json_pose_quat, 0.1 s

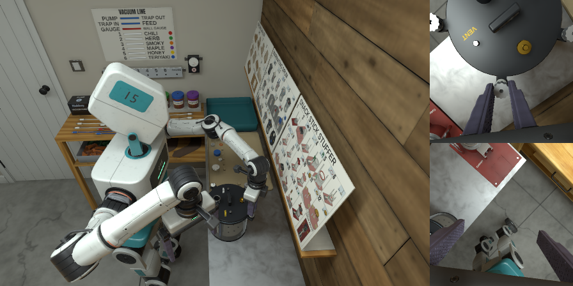R 359 -338 1294, 0 0 -100, -72 -70 0, 128. L 533 -49 1074, 0 0 -100, 33 94 0, 25. Base. Camera 481 -702 1997, -11 75 -66, 99 15 -1
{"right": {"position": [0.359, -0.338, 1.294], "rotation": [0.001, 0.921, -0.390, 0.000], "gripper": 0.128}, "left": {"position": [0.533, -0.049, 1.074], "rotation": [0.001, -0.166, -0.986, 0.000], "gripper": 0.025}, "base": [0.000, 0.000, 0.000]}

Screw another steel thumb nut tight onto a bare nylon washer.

{"right": {"position": [0.359, -0.338, 1.295]}, "left": {"position": [0.535, -0.050, 1.068], "rotation": [-0.001, -0.166, -0.986, 0.000], "gripper": 0.000}}
